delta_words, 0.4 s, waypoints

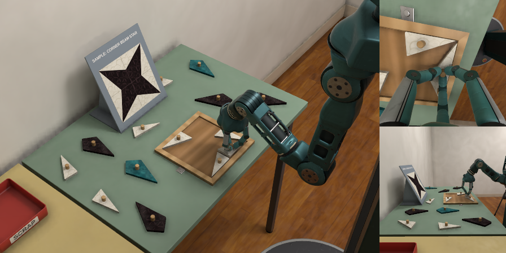R 134 1251 1209, 1 100 0, 52 0 -85, 8, tips 0 -12 152, 11 6 152, -10 6 152. Base. Camera 1290, 0 69 72, 100 0 0

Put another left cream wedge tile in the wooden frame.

R right 2 down 10 near 2 close 8t500509496i491492494m509493494
